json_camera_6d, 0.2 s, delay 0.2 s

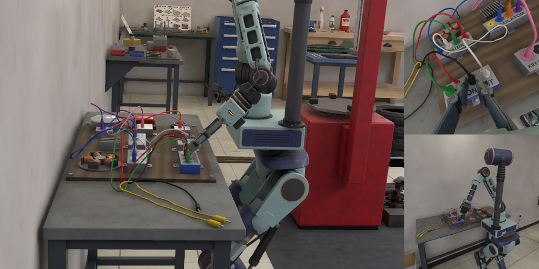R -27 35 1738, -73 67 15, 7 -14 99, 18. Base. Camera 548, 5 -97 -25
{"arm": {"position": [-0.027, 0.035, 1.738], "rotation": [-0.685, -0.726, -0.059, 0.068, -0.145, 0.987], "gripper": 0.018}, "base": [0.000, 0.000, 0.000]}

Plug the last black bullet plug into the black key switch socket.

{"arm": {"position": [-0.020, 0.025, 1.737], "rotation": [-0.688, -0.723, -0.055, 0.071, -0.143, 0.987], "gripper": 0.018}, "base": [0.000, 0.000, 0.000]}
